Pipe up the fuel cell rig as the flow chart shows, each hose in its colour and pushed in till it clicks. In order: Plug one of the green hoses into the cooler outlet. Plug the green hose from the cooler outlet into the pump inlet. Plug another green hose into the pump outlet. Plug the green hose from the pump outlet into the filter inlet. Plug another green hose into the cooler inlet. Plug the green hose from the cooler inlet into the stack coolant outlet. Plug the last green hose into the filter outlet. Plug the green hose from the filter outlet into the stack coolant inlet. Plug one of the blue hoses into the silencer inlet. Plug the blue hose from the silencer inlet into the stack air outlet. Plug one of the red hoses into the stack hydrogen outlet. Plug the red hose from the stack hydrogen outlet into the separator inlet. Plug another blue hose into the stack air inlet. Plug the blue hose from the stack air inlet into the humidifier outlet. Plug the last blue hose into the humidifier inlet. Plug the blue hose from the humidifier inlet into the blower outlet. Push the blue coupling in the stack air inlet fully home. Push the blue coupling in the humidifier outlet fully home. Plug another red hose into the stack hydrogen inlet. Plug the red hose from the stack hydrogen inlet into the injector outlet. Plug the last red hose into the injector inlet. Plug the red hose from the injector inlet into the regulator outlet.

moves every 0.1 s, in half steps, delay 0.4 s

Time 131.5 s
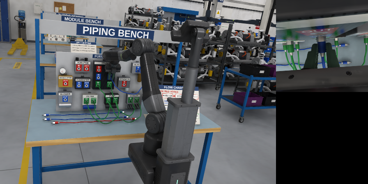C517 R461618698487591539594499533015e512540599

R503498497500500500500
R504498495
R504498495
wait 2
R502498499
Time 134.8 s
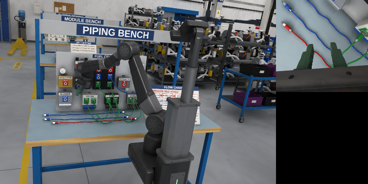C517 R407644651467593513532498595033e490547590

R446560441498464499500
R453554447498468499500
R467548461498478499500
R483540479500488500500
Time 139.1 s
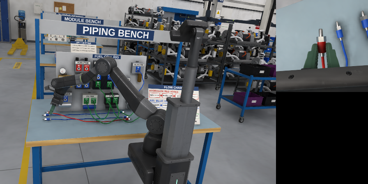C517 R367664626463593497491500600015e462570587

R439406487499516510500
R446402486500518513500
R459398482500520513500
R477392479500522513500
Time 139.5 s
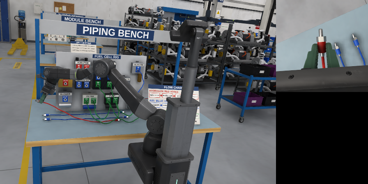C517 R352645624457590500501501600015e459574584

R500390477502522513500
R517390476503520511500
R532390476502516509500
R536396475500514506500
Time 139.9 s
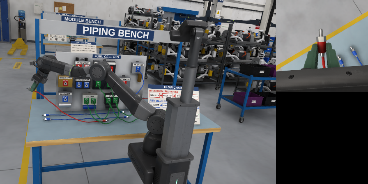C517 R341624621450586506515501599015e457576580

R541396474500514506500
R543398475501512504500
R545398475501512504500
R545398475501514504500
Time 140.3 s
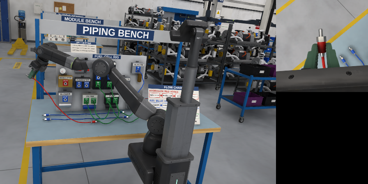C517 R345602616445582515528502596015e464564575

R548398478501516504500
R551402483501516502500
R565418500502522501500
R579440521501526498500
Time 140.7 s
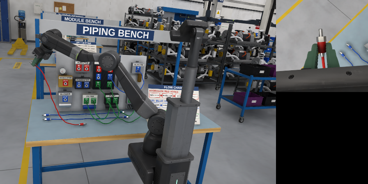C517 R353580611443580520537503593015e472556570

R591472545499526498500
R594500563497524495500
R592520570496522493500
R588526571496520493500
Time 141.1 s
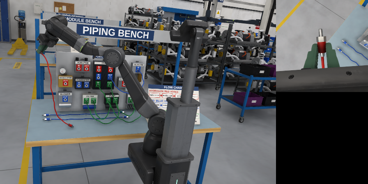C517 R365561609446579529550503586015e480549567

R586528571496518493500
R586528571494516492500
R586530569494516492500
R586530569495516494500
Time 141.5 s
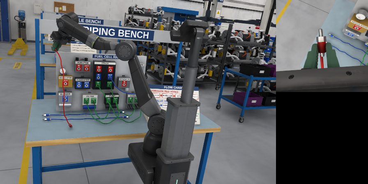C517 R384562622454581536564502576015e495540570

R586530569495516494500
R586530571495516494500
R584532570493516494500
R584532570493516494500
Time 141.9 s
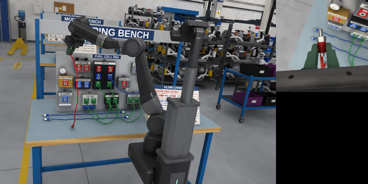C517 R402569638463585538573502568015e505536574

R584532568493516494500
R584532568495514494500
R584536568495514494500
R585540566493516494500
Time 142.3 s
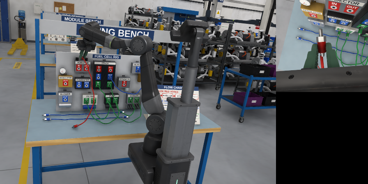C517 R419576653471588538581502559015e511534577

R584544564493516494500
R583548559493514496500
R581550557493514496500
R578552554493514496500
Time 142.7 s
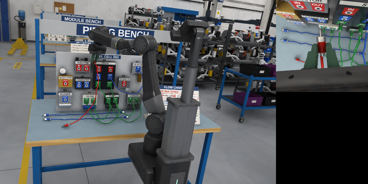C517 R437584668478590537587501550015e515534582

R567548549495512496500
R554542543497510497500
R533528537497506497500
R514514531498504499500
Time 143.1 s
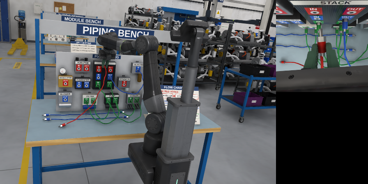C517 R454594681485593533592501540015e517534587

R503504518
hold
hold
R502496499
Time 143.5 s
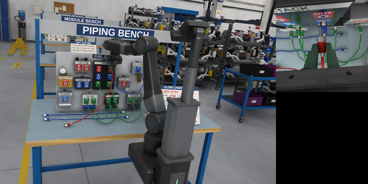C517 R463602690488594531594500535015e516536593

hold
hold
hold
hold
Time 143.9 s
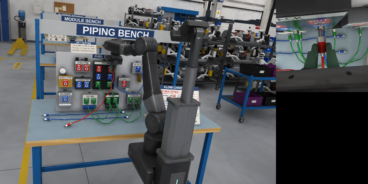C517 R463603692488594532594500534015e516537594

hold
hold
hold
R499500504
R495500511
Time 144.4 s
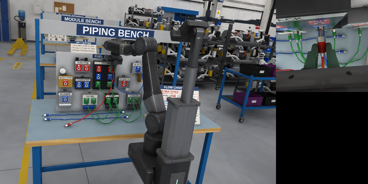C517 R463603692488594532594500534015e516537594

R496500515500502500500
R496498513
R497498512
R497500512
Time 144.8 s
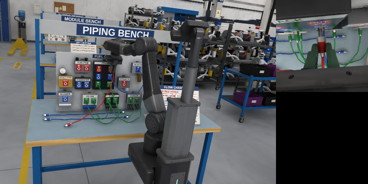C517 R462603693488594531594500534015e515537595

R499500510
hold
hold
hold
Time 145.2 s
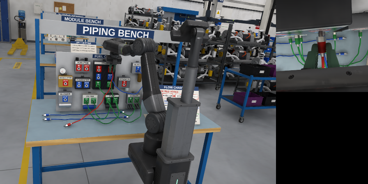C517 R461603695489594531594500533015e514539597

hold
R500500508502500501500
R496502515
R493502523504500501500
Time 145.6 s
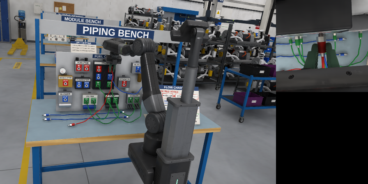C517 R461603696489594531594500533015e513539598

R492502529504500501500
R493502525
hold
R494502521
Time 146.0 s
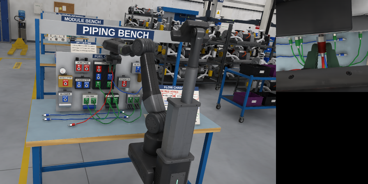C517 R461603697489594531594500533015e512540599

hold
R494502519
R498502508504500501500
R503500497502500501500
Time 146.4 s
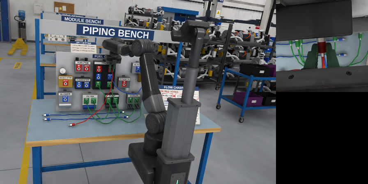C517 R461603698489595530594500534015e512541601

R504500495
R504500495500500500500
R503500497
hold
hold
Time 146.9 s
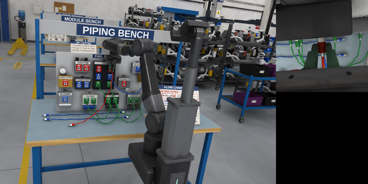C517 R461603698489594531594500534015e513540599

R502500501
R501500502500500500515
hold
hold
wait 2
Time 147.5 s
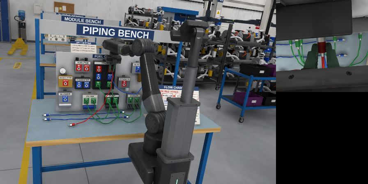C517 R461603698489595531594500534015e512540599

hold
R501498498
hold
hold
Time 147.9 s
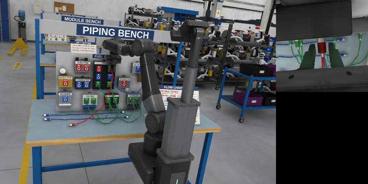C517 R461603698489595531594500534030e512540600

hold
R503470484500498500500
R498446470500494500509
R479446450502482501500
R458468438502470499500
R447494431501464498500
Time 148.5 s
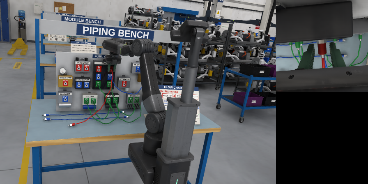C517 R460601698489595531594500534030e513540599

R445518432501462498500
R448536435502462501500
R450546436501462502500
R454554437499462502500
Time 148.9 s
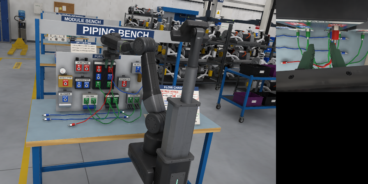C517 R453594685484594529586499551039e514537592

R458560438499462502500
R461564441499462502500
R463566441501462502500
R463568441501462502500
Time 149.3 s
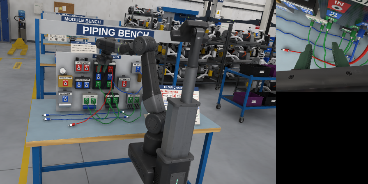C517 R441604672476594524568498573039e513535587

R465570442499462502500
R468574445499462502500
R470576445499462502500
R472576446499464502500
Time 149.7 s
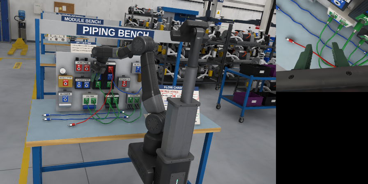C517 R433618660469594517545499589039e511536585

R474578447499464502500
R476580447499462502500
R478580448499462502500
R482582449499462504500
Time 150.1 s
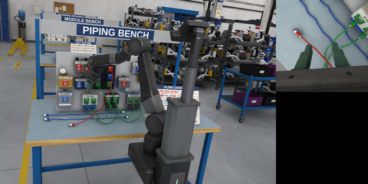C517 R425635648465593508519499598039e506538586

R485582452499462504500
R488578455499464504500
R491572460498468501500
R496562472498478501500
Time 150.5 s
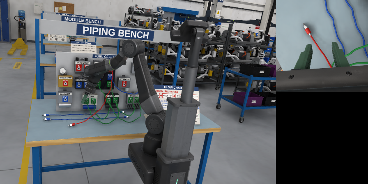C517 R420653637463593497491499600039e497542588

R499548483499486502500
R502526492
R503508497
hold
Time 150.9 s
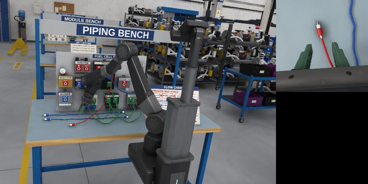C517 R417669629463592488469500595039e489549592

hold
R488512497502504492494
R475528493504506485500
R467544491507506483500
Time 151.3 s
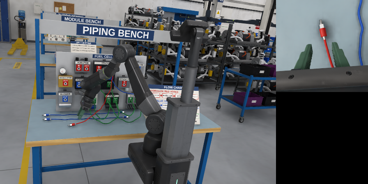C517 R417672628463592487466500594039e487550593

R473552492506506487500
R483546495502504492500
R490532497
R497518497
R499508498
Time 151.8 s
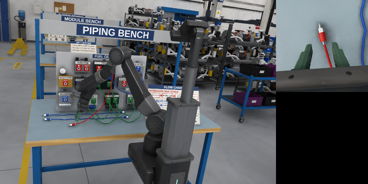C517 R412679627472596491470500595033e477557592

R501502498
hold
R502498499500500500467
R502498499
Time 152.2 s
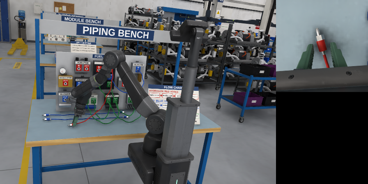C517 R410686627474596492471500596033e474560592

hold
hold
hold
hold
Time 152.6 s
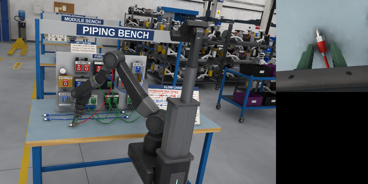C517 R409686627474596492471500596033e474560592

hold
hold
R500466500502502499500
R498432501503508497500
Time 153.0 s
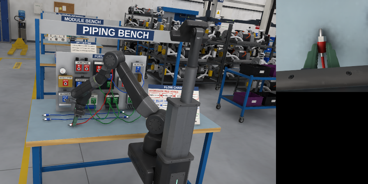C517 R410686626474596492471500596016e474561592

R496404507504516495500
R499398512503524490500
R511394520503528490500
R526396524502528494500
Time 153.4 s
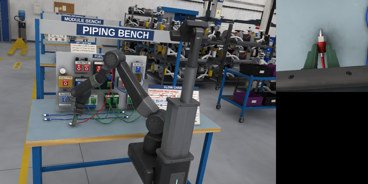C517 R409680627475597493473500596016e476557590

R541400531501526498500
R551406532501524498500
R557412533500524500500
R561414534500524500500
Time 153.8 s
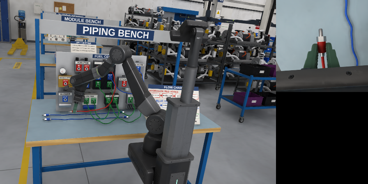C517 R411658631480598499492499600016e486549586

R563414535500524500500
R563414535502522501500
R565414535501522502500
R565414535499524502500
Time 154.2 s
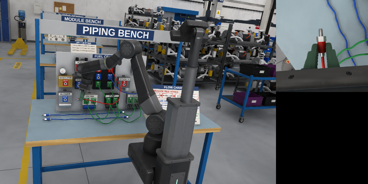C517 R422639638480598503510499599016e499540584

R564414537499524502500
R562416537501524502500
R565416535501524502500
R567418536502524501500
